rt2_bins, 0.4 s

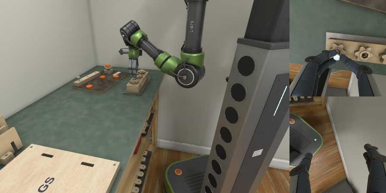R 196 -211 767, 38 -11 -92, 69 -63 36, 126, tips 0 -75 146, 12 74 147, -12 74 147. L 353 373 928, -5 5 -100, 86 -51 -7, 6, tips 0 12 145, 12 -10 146, -12 -10 147. Base. Camera -505 572 1241, 85 -26 -47, -29 -96 0

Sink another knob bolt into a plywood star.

0 128 128 128 128 128 128 0 128 128 128 128 128 128 128 128 128 128 128 120 128 128 128 255 128 128 128 128 128 128 128 128 128 128 128 128
